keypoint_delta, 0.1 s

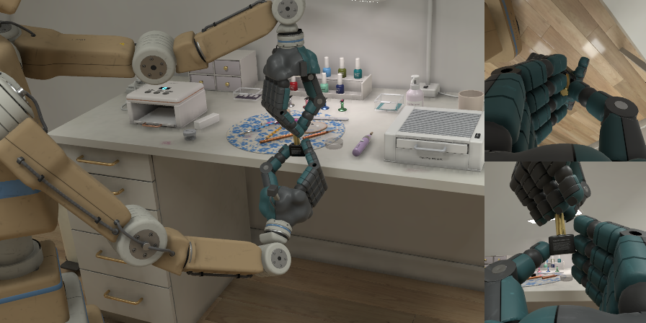R 82 629 1453, 33 -60 73, 92 4 -39, 30, tips 0 -34 180, 43 22 183, 14 22 183, -14 22 183, -43 22 183. L 78 545 1464, -1 100 -7, 95 3 30, 1, tips 0 18 179, 43 -8 182, 14 -8 182, -14 -8 182, -43 -8 182. Camera 719, -3 40 92, 100 9 0

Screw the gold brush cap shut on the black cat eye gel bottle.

R500500500515501494488501505t500516495i500493498m500492497r500493498l500493498 L500499500496500497503501504t500493497i500502499m500502499r500503499l500502499
